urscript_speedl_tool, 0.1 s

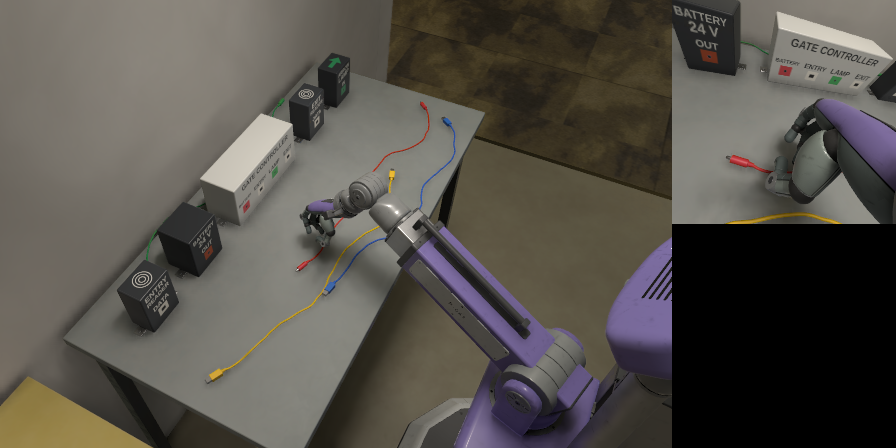R -53 1099 895, -21 94 -28, -62 9 78, 7, tips 17 29 104, 18 66 105, 6 36 87, -9 31 78, -18 32 71. Base. Camera 1156, 0 76 65, 100 0 0

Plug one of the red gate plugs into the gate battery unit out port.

speedl(in_tool([-0.002, 0.002, 0.004, 0.00, 0.00, 0.00]), a=5)
rq_move(235)
set_thumb([0.000, 0.000, 0.000])
set_index([0.000, 0.000, 0.000])
set_middle([0.000, 0.000, 0.000])
set_ring([0.000, 0.000, 0.000])
set_little([0.000, 0.000, 0.000])
set_base([0.000, 0.000, 0.00])
